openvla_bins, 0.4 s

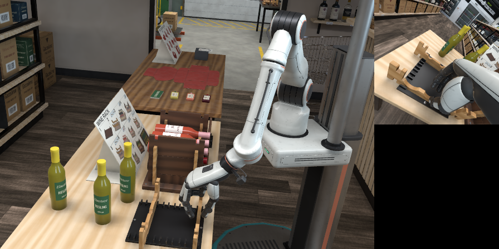R 38 299 1351, -8 91 41, -99 -12 7, 20, tips 21 46 177, 34 87 178, 8 88 178, -14 57 94, -30 55 84. Base. Camera 897, 6 -91 -41

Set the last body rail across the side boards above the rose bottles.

128 149 138 128 128 128 36 128 129 128 128 127 128 129 127 128 128 128 128 128 128 128 128 128 128
